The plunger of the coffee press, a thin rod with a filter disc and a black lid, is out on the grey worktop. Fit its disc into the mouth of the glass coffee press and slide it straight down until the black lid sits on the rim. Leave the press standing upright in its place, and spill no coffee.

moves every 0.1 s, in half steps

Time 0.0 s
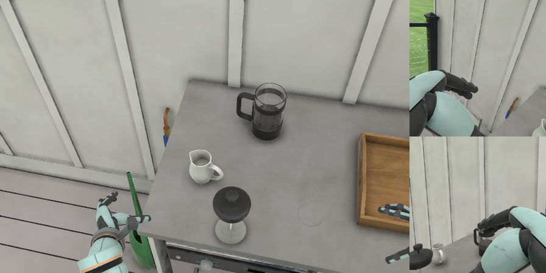C552 R589707354418554520498463593081t513490603i518589604m503590605e676697271 L454712374550559563580496441081t513510603i518411604m503411605e415734288

R501498498 L501496498
Lm500501500
Li498500500m500516499
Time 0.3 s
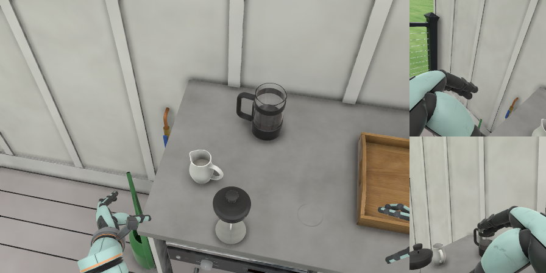C552 R589707354418554520498463593081t513490603i518589604m503590605e676697271 L454712374550559563580496441081t513510603i518411604m503411605e415733288

Li496500500m500537488
Li496500500m501548468
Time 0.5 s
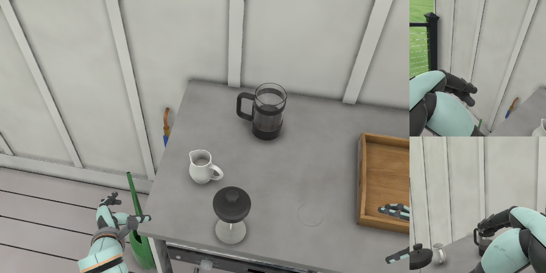C552 R589707354418554520498463593081t513490603i518589604m503590605e676697271 L454712374550559563580496441074t513510603i515411604m503436600e415733288

Li497500500m502538462
Lm502518471
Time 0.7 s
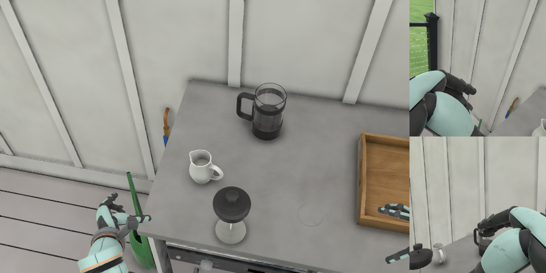C552 R589707354418554520498463593081t513490603i518589604m503590605e676697271 L454712374550559563580496441061t513510603i514411604m505461573e415733288

hold
Lm500502494
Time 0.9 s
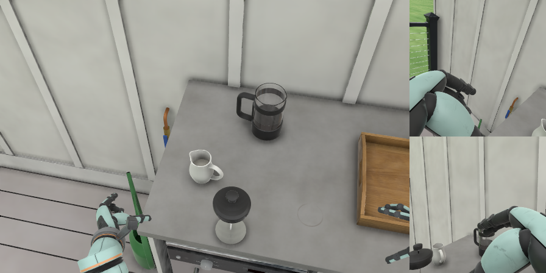C552 R589707354418554520498463593081t513490603i518589604m503590605e676697271 L454712374550559563580496441061t513510603i513411604m505463566e415733288

Lm500500496
R502496505500502500500 L506502500503504499500t500494501i499505501
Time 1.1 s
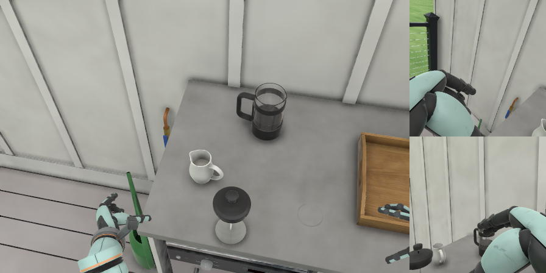C552 R589707354418554520498463593081t513490603i518589604m503590605e676697271 L455712374550559563580496440060t513511603i513411604m505464563e415733288

R503498519499504497500 L517508507504510495500t500489501i499511501
R505500536498508495500 L526514515506518491500t500488501i500512501
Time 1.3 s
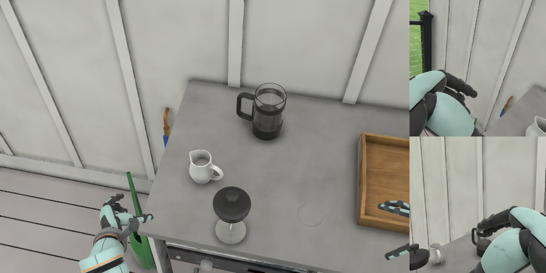C552 R589707357419555521500464593081t513490603i518589604m503590605e675695272 L457714375555557562577495436050t513503604i512419605m505463563e415735289

R507500552498510495500 L536520523508526490500t500496501i500504501
R511500569498514493500 L543526528510530487500t500487501i501512501m500500498
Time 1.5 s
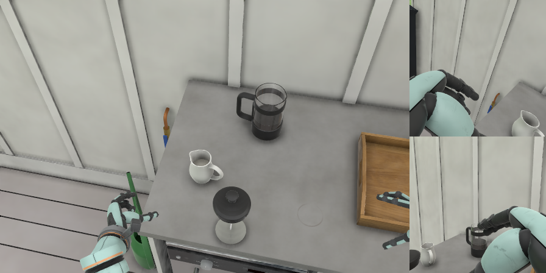C552 R590708363421557523502465594081t513490603i518589604m503590605e674692276 L462716378563552557570494428045t513500605i513422606m505463563e416740291

R514502583497518490500 L547528527510532485500t500497500i500503500m500501500
R516502590495520490500 L549530528510532485500t500499499i500502499
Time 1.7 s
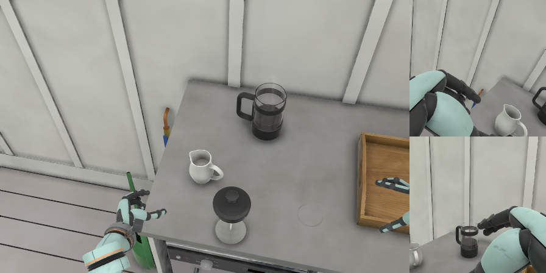C552 R591709373425560528507466594081t513490603i518589604m503590605e670687281 L467720381573546551560493420036t513494605i513428606m505463562e417746294

R516502595495520490500 L549530528512534485500t500501499i500498499m500500501
R517502593497520490500e465476566 L551530529512534485500t500489500i500512500m500500499e521564539
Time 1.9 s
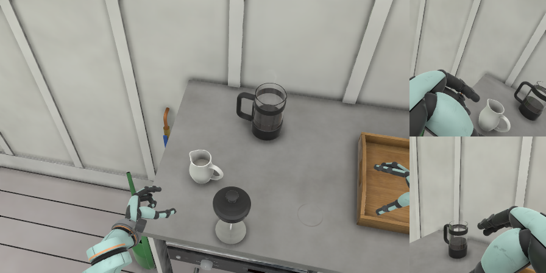C552 R593710384430564531512468594081t513490603i518589604m503590605e666683288 L473723385581540543549494413038t513496605i513426605m505464563e418752297

R517500588497520490500e465482561 L551528529510534485500t501474497i502526496m500500497e526562543
R515498577497518490500e463484554 L555528530510534485500t500497500i500503500m500500499
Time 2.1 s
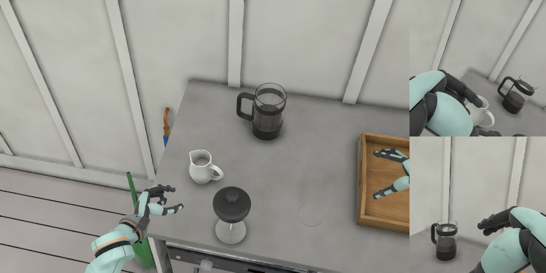C552 R594710394434567535517468593081t513490603i518589604m503590605e662681295 L479726388588534533537495407016t513482604i514442604m505464561e421759302

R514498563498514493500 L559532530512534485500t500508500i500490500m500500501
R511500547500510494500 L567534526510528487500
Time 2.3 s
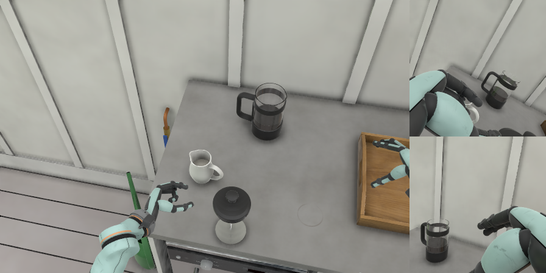C552 R595711401437569537521469593081t513490603i518589604m503590605e658679300 L486730391593528524525497403029t513489605i513432606m505464562e424765307

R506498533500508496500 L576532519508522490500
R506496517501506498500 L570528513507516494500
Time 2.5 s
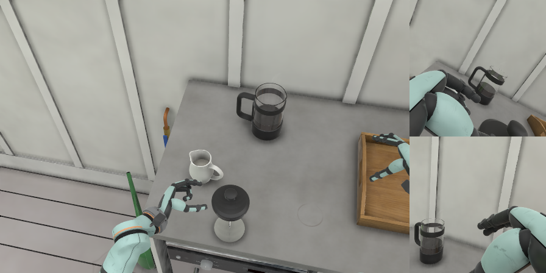C552 R596711404439570538522469592081t513490603i518589604m503590605e656678303 L494734393596524517518499402036t513494605i513427605m505464562e428770311

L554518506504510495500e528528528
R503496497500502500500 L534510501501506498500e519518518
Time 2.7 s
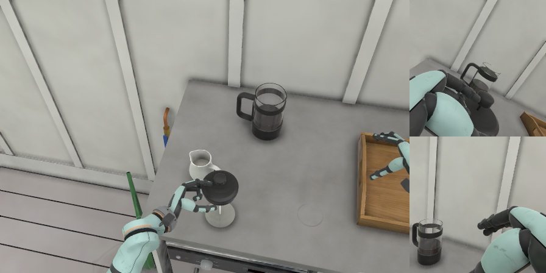C552 R596711405440570539523468592081t513490603i518589604m503590605e656678303 L499736394596522514515500401037t513495605i513427605m505464562e431773314

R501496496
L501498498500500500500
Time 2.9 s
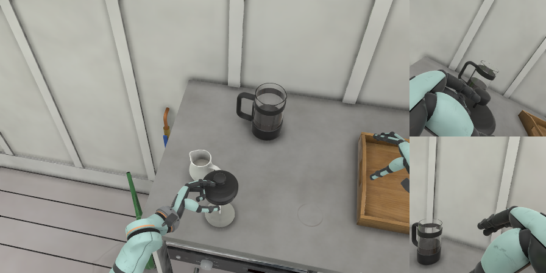C552 R596711404440570539523469592081t513490603i518589604m503590605e655678303 L500736394596523514514500401037t513495605i513427605m505464562e432774315

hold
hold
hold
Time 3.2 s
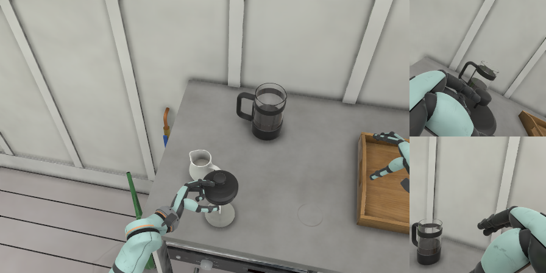C552 R596711405440570539523469592081t513490603i518589604m503590605e655678303 L500736394596522514514500401037t513495605i513427605m505464562e432774315

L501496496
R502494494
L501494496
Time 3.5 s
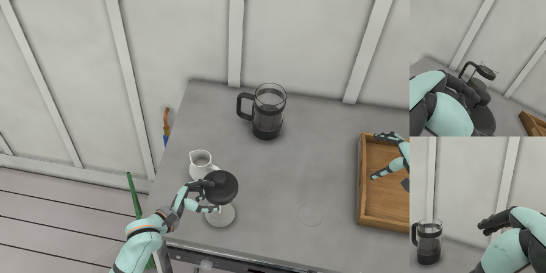C552 R596711404440570539523469592081t513490603i518589604m503590605e655678303 L500736394596522514514500401037t513495605i513427605m505464562e432774315

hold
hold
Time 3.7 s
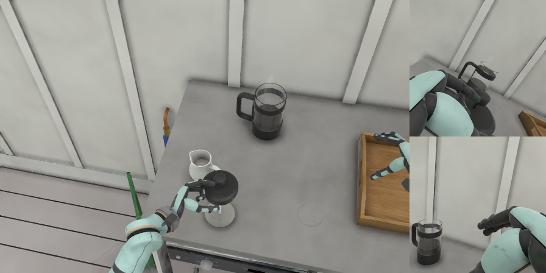C552 R596710404440570539523469592081t513490603i518589604m503590605e655678303 L500736394596523514514500401037t513495605i513427605m505464562e432773315

L498498499
L486494503
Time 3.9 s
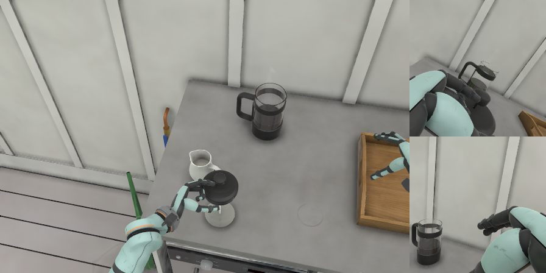C552 R596711404440570539523469592081t513490603i518589604m503590605e655678303 L500736394596523514514500401037t513495605i513427605m505464562e432773315

L474492511
L473494530
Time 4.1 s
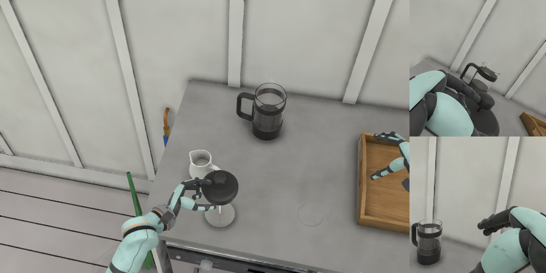C552 R596711404440570539523469592081t513490603i518589604m503590605e655678303 L497735396596523514514500401037t513495605i513427605m505464562e431772315

L482496547
L489498545
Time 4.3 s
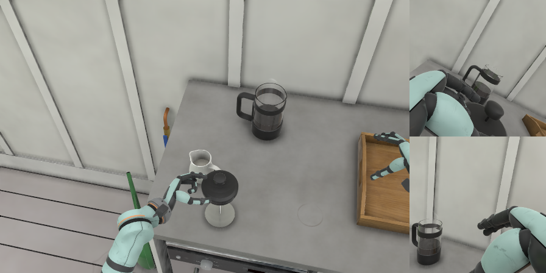C552 R596710404440570539523469592081t513490603i518589604m503590605e655678303 L495735401597522513514500401037t513495605i513427605m505464562e431771319

L493498534
L498496516
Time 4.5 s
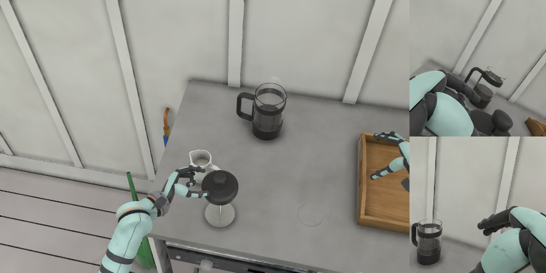C552 R596711404440570539523469592081t513490603i518589604m503590605e655678303 L494735405597523513514500401037t513495605i513427605m505464562e431771321

hold
hold
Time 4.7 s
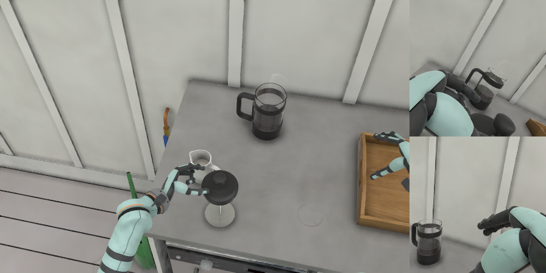C552 R596711404440570539523469592081t513490603i518589604m503590605e655678303 L494735406596522514514500401037t513495605i513427605m505464562e431770322

hold
L513500499t500498500i500503500e509508510
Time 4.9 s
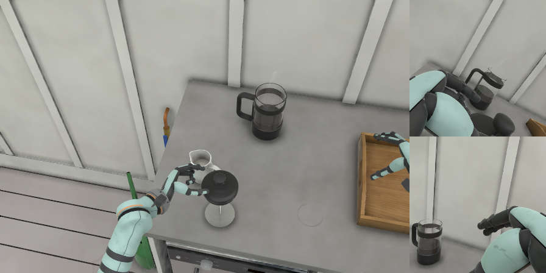C552 R596710404440570539523469592081t513490603i518589604m503590605e655678303 L494735406596523514514500401037t513495605i513427605m505464562e431770322

L525502501t500496500i500505500
L533504502
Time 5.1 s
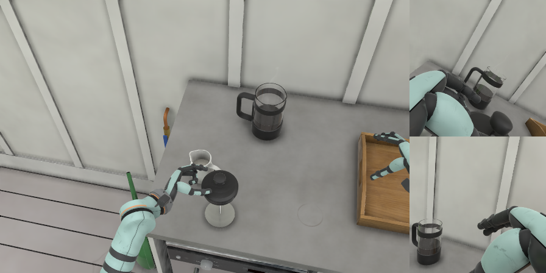C552 R596711404440570539523469592081t513490603i518589604m503590605e655678303 L496736406596522514514500401034t513493605i513429605m505464562e432772323

L538506502t500497500i500505500
L532504502t500497500i500505500
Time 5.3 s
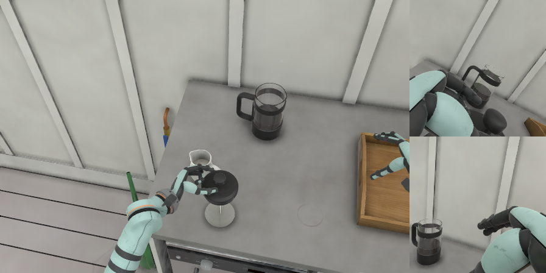C552 R596711404440570539523469592081t513490603i518589604m503590605e655678303 L499737407596522514514500401031t513492605i513431605m505464562e434772325

L523500501t500497500i500505500
Lt500497500i500505500
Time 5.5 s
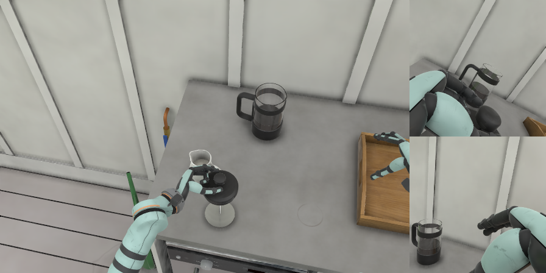C552 R596710404440570539523469592081t513490603i518589604m503590605e655678303 L503737407596522514514500401028t513490605i513435605m505464562e435773326

L503498497t500496500i500505500
Lt500496500i500505500
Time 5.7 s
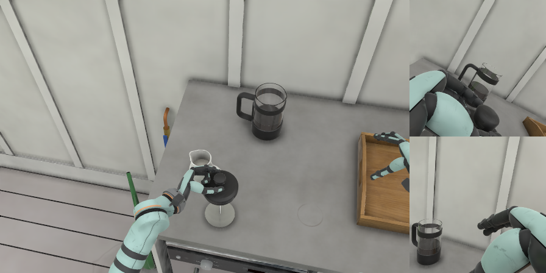C552 R596710404440570539523469592081t513490603i518589604m503590605e655678303 L503737407596522514514500401025t513488605i513438605m505464562e435773326

Lt500495500i500505500
Lt499495500i499505500
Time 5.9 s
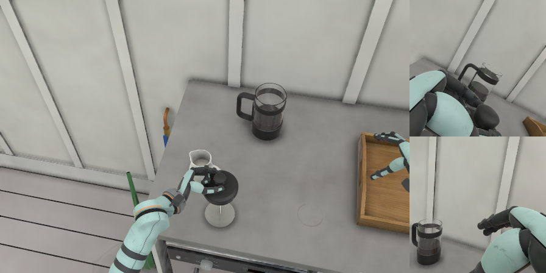C552 R596710404440570539523469592081t513490603i518589604m503590605e655678303 L503737407596522514514500401021t513486605i513441606m505464562e435773326

Lt499495500i499505500
Lt500495500i500506500
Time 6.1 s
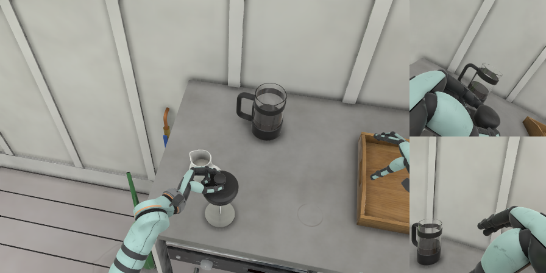C552 R596711404440570539523469592081t513490603i518589604m503590605e655678303 L503737407596522514514500401017t512483605i512443606m505464562e435773326

Lt500498499i500503499
L501496498t500494499i501507498m500500499
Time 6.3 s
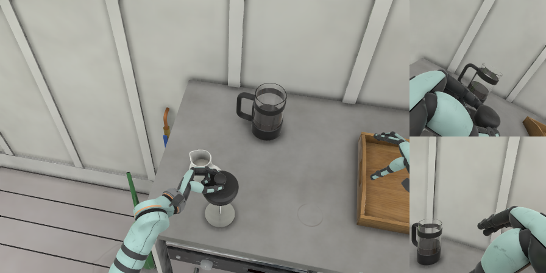C552 R596711404440570539523469592081t513490603i518589604m503590605e655678303 L503737407596522514514500401017t513483605i512443606m505464562e435773326

L503492499t501492498i501508497m500500497
L502484501t501491498i501508498
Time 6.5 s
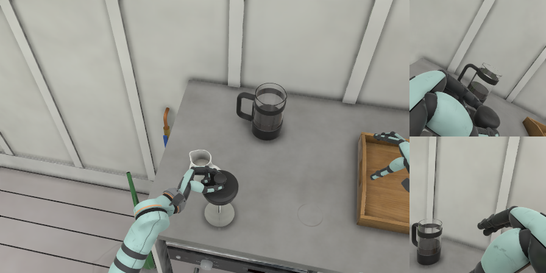C552 R596711404440570539523469592081t513490603i518589604m503590605e655678303 L504737407596522514514500401016t512483605i513444605m505463561e435773327

L503472503500498500500m500500497
L506462507t501492499m500500497
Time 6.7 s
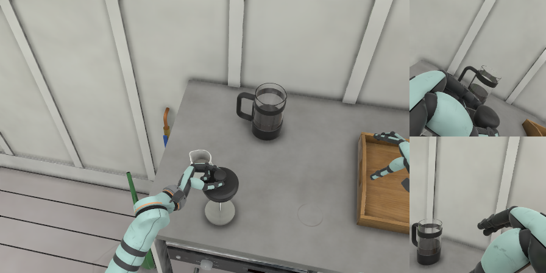C552 R596711404440570539523469592081t513490603i518589604m503590605e655678303 L504734408596523515515500401016t512482604i512444605m505463559e434771328

L509450510500496500500e497472535
L510440513e498464544
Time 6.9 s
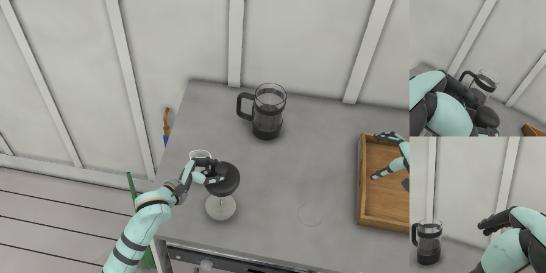C552 R596710404440570539523469592081t513490603i518589604m503590605e655678303 L505728410596523516516500401016t512482605i512444605m505463558e433768332

L513430520500494500500m500500497e498452553
L517422528500492500500e502442561
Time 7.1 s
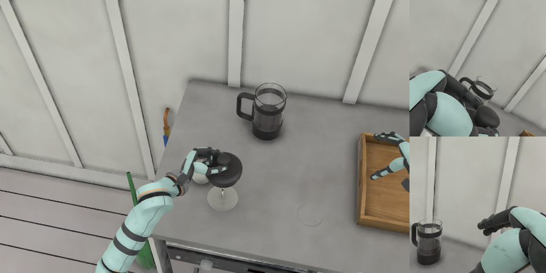C552 R596710404440570539523469592081t513490603i518589604m503590605e655678303 L506721413596523518518499402016t512482605i512444605m506463556e433762338

L522420537502490501500
L525420544502488501500
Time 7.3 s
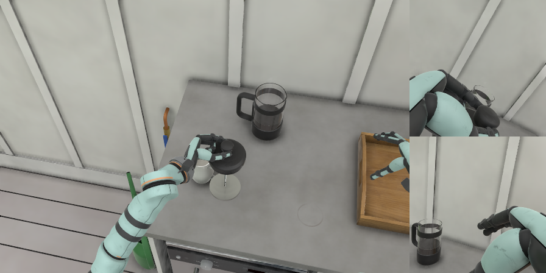C552 R596711404440570539523469592081t513490603i518589604m503590605e655678303 L509712418595523521522500402016t512482605i512444605m506463555e434755345

L529422552500486500500
L534428556501484498500e541444570
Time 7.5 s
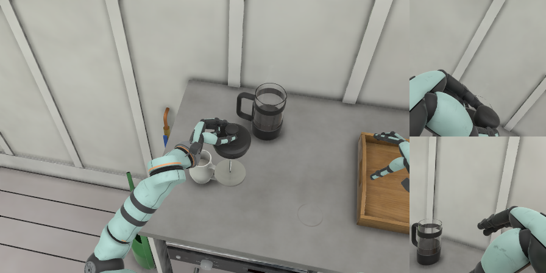C552 R596710404440570539523469592081t513490603i518589604m503590605e655678303 L512704424594523526527499404016t512482605i512444605m506463555e436747352

L538436562503482499500e556456571
L539444569502482501500e563460568
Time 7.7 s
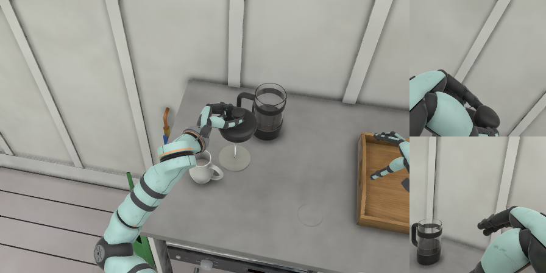C552 R596711404440570539523469592081t513490603i518589604m503590605e655678303 L516698432592523532533500406016t512482605i512444605m506463555e441742360

L542452574500480500500
L545458576500480500500
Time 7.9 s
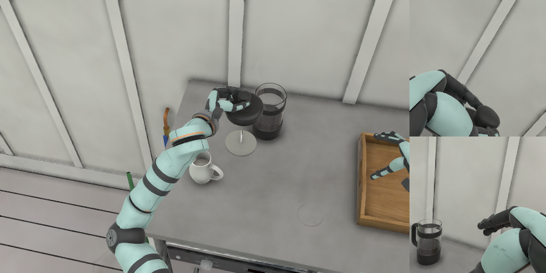C552 R596710404440570539523469592081t513490603i518589604m503590605e655677303 L520693441589523538539499408016t512482605i512444605m506463555e449737367

L547466577502480501500
L546472579503478499500
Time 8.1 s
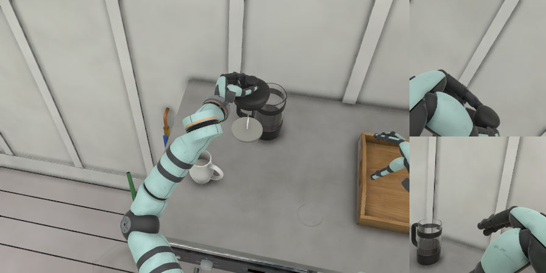C552 R597711404440570539523469592081t513490603i518589604m503590605e655677303 L525690450587523544546500411016t512482605i512444605m506463555e457734373

L548480581502478501500
L549486582500478500500
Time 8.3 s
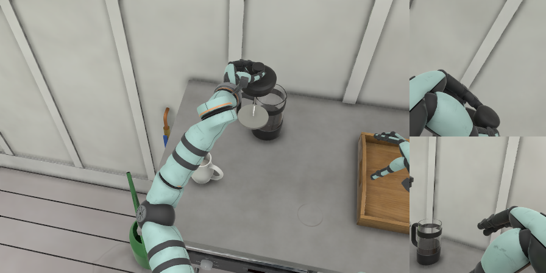C552 R597710404440570539523469592081t513490603i518589604m503590605e656677303 L530688460583523551552500415016t512482605i512444605m506463555e466730377

L550492580500478500500
L547496577502480501500
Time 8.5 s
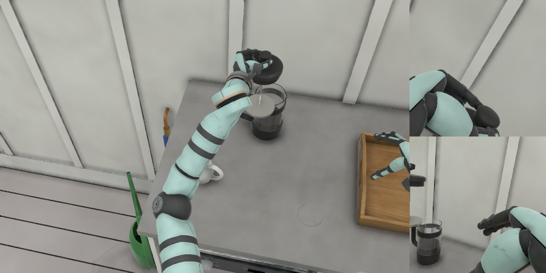C552 R597711404440570539523469592081t513490603i518589604m503590605e656677303 L535688469579523557559499419016t512482605i512444605m506463555e476727380

L542500568502480501500
L537504560503482499500
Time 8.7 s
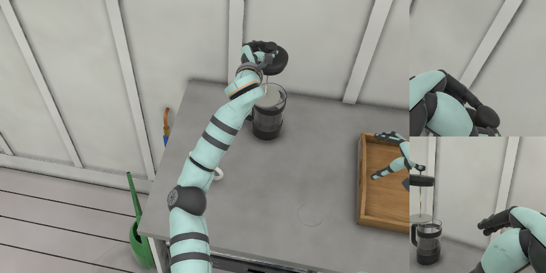C552 R597711404440570539523469592081t513490603i518589604m503590605e656677303 L539688477575523562564500423016t512482605i512444605m506463555e485723382

L530506549503486499500
L522510537500490500500
